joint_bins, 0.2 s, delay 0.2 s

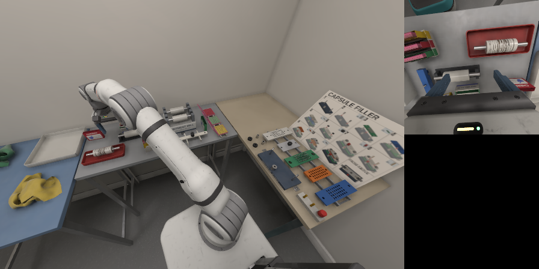R joints -24 47 60 0 72 34, 687 277 117, 1 1 -100, 17 99 1, 103. Torso joints 452. Camera -6 112 634, 61 -33 -72, -47 -88 0

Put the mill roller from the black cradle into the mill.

132 131 129 128 124 124 240 128
